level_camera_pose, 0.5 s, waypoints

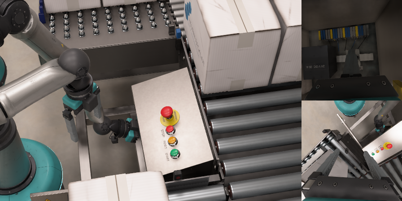R -176 1008 733, 0 100 0, 58 0 81, 80. L 21 1486 1031, 90 42 10, -11 0 99, 0. Camera 1944, -1 78 63, 100 1 0
R456752433500600500558500581080 L505872508590542510489500599000

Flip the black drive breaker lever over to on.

L512871509591539509490501599000
